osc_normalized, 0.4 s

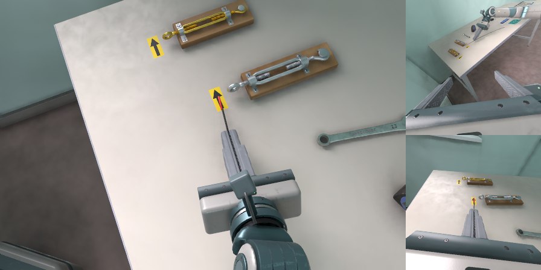R 571 -533 42, 72 39 -58, 48 -88 0, 1. L 589 5 184, 7 -82 -57, -100 -2 -9, 128. Camera 357 -588 719, 29 14 -95, 30 -95 -5

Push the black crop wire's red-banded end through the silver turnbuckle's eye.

[0.090, -0.165, -0.017, -0.001, 0.000, 0.165, 1.00, 0.001, 0.001, 0.000, 0.000, 0.000, 0.000, -1.00]
